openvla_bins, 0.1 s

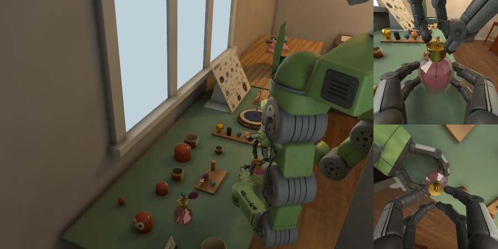R 326 148 1413, -2 84 54, -29 -53 80, 31, tips 18 -23 145, 18 24 146, -18 7 145, -18 -8 145. L 306 214 1443, 40 -18 90, 91 23 -35, 60, tips 19 38 146, 18 -38 146, -18 -38 146, -18 39 146. Base. Camera 1766, 2 -86 -51

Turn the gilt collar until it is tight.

120 120 121 128 121 123 91 128 127 128 128 129 128 128 133 128 128 123 128 128 128 128 128 128 128 90 128 128 128 128 128 128 128 128 128 128 128 128 128 128 128
